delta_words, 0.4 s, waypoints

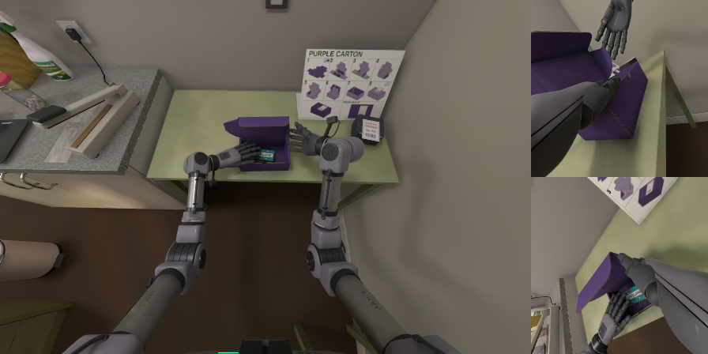R 60 514 382, -98 15 14, 21 69 69, 30, tips 56 104 74, 30 143 97, 5 155 101, -20 144 98, -44 122 86. L -98 717 376, 41 90 15, -77 43 -47, 30, tips 55 -104 75, 30 -144 97, 5 -153 102, -20 -144 97, -45 -123 84. Base. Head 0 66. Camera 1511, 0 91 41, 100 0 0

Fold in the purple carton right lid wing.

R left 19 down 1 near 2 tipaway 0 close 2t500500500i500497503m500497504r500501499l500500500 L down 7 near 4 tipnear 1 close 1t500500499i500500500r500500500l500502502 B500500500
